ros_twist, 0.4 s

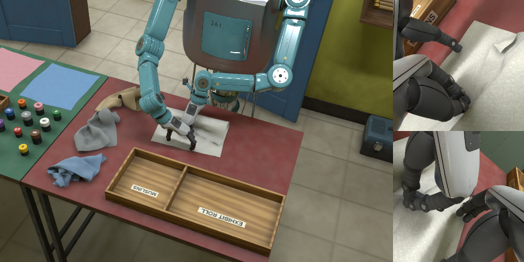R 509 -57 780, -10 1 -100, 5 100 0, 82, tips 15 -2 125, 21 96 126, 4 95 126. L 425 -43 780, -24 5 -97, -95 19 24, 0, tips 14 -46 123, 21 -53 125, 4 -50 125. Base. Camera 1647 282 2025, -69 -17 -70, -29 95 6

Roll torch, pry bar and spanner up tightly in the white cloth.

right_twist: {linear: {x: -0.001, y: 0.001, z: -0.008}, angular: {x: -0.01, y: -0.02, z: 0.00}}
right_gripper: {position: 0.083}
right_thumb: {thumb_x: 0.000, thumb_y: 0.000, thumb_z: 0.000}
right_index: {index_x: 0.000, index_y: 0.000, index_z: 0.000}
right_middle: {middle_x: 0.000, middle_y: 0.000, middle_z: 0.000}
left_twist: {linear: {x: 0.000, y: 0.000, z: 0.000}, angular: {x: 0.00, y: 0.00, z: 0.00}}
left_gripper: {position: 0.000}
left_thumb: {thumb_x: 0.000, thumb_y: 0.000, thumb_z: 0.000}
left_index: {index_x: 0.000, index_y: 0.000, index_z: 0.000}
left_middle: {middle_x: 0.000, middle_y: 0.000, middle_z: 0.000}
cmd_vel: {linear: {x: 0.000, y: 0.000}, angular: {z: 0.000}}
